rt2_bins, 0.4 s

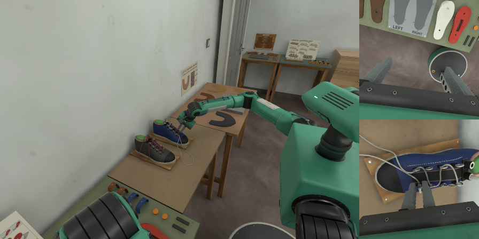R 726 -305 93, 47 -2 -88, 88 -7 47, 13. L 456 533 367, 0 0 -100, 0 -100 0, 110. Base. Camera 314 599 817, 35 -76 -54, -91 -41 -2

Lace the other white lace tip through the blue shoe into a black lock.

0 126 113 129 128 128 128 224 128 128 128 128 128 128 0 128 128 128
